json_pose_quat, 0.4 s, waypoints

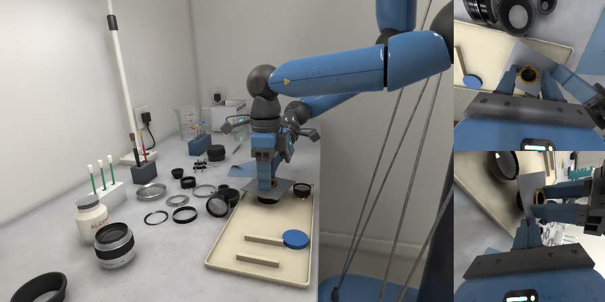R 413 -88 44, 57 62 -54, 36 39 84, 5. L 425 -27 55, 0 0 -100, -38 -92 0, 50. Base. Camera 544 517 330, -5 -94 -33, -99 8 -7
{"right": {"position": [0.413, -0.088, 0.044], "rotation": [0.174, 0.319, 0.816, 0.450], "gripper": 0.005}, "left": {"position": [0.425, -0.027, 0.055], "rotation": [0.000, -0.981, 0.194, 0.001], "gripper": 0.050}, "base": [0.000, 0.000, 0.000]}

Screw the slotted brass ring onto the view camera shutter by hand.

{"right": {"position": [0.413, -0.088, 0.042], "rotation": [0.171, 0.320, 0.818, 0.446], "gripper": 0.000}, "left": {"position": [0.421, -0.025, 0.057], "rotation": [0.000, -0.991, -0.131, 0.001]}}
